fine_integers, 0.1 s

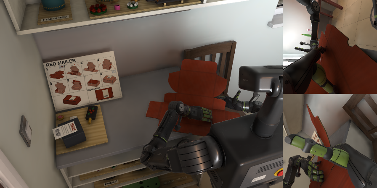R 472 -186 828, -16 99 -2, 99 16 0, 89, tips 123 5 34, 19 111 122, 4 107 125, -13 107 122, -29 103 103. L 467 -43 780, 50 -31 -81, 51 86 -2, 96, tips 15 36 106, 21 -130 107, 4 -130 108, -13 -131 105, -30 -124 84. Base. Camera -335 487 1794, 72 -19 -66, -29 -96 -3
47179,-18604,82847,-11021,-12984,-10852,8896,12286,471,3375,1926,11074,12207,386,10661,12523,-1253,10673,12161,-2902,10295,10279,46658,-4290,77961,6599,24456,-2366,9600,1512,3596,10563,2119,-13008,10691,380,-13038,10820,-1271,-13108,10459,-3049,-12423,8441,0,0,0

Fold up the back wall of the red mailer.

46539,-18405,82466,-10498,-14807,-10753,8584,12297,368,3312,2113,10562,12425,393,10631,12533,-1256,10666,12164,-2816,10434,10224,46628,-4182,76985,6692,24452,-2003,9600,1792,3377,10669,2812,-12456,11151,387,-13048,10831,-1265,-13092,10429,-3055,-12467,8367,4,24,-3
